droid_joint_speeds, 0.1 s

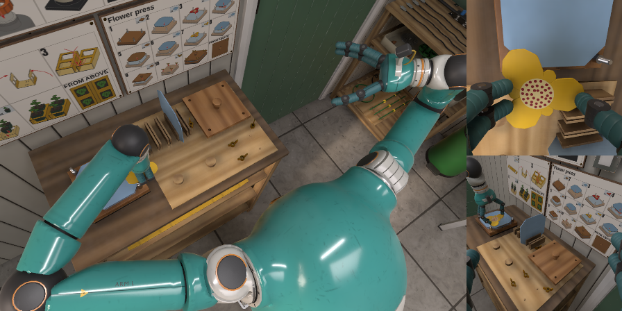R joints 48 86 63 137 -61 81 -68, 316 -217 391, 66 67 -34, 74 -65 15, 126, tips 0 -75 146, 12 74 147, -12 74 147. L joints 126 96 -81 127 -84 82 61, 467 275 126, 26 1 -97, 97 1 26, 61, tips 0 39 145, 12 -39 146, -12 -39 146. Torso joints 350. Base. Camera 83 292 892, 32 -31 -89, -54 -84 10

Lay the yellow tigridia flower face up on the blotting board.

[0.00, 0.01, 0.00, 0.00, 0.00, 0.00, 0.01, 0.00, 0.000, 0.000, 0.000, 0.000, 0.000, 0.000, 0.000, 0.000, 0.000, -0.16, -0.08, -0.02, -1.15, 0.46, 0.37, -1.04, 0.63, 0.000, 0.000, 0.000, 0.000, 0.000, 0.000, 0.000, 0.000, 0.000, 0.000, 0.000, 0.000, 0.00]
